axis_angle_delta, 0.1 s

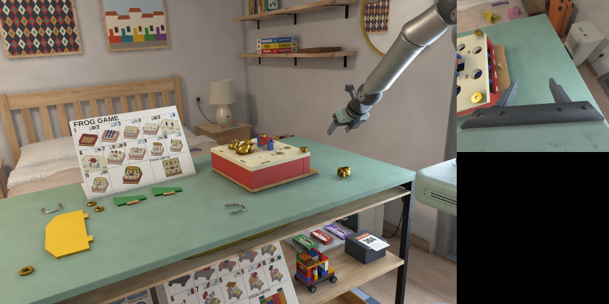R 451 189 162, 71 -13 -70, -18 -98 0, 68. Base. Camera -517 1134 502, 86 -42 -29, -46 -89 -7

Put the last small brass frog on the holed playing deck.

position: 0.0 0.1 0.0; rotation: -0.85 0.29 -0.44 0.1
base: 0.0 -2.0 0.0
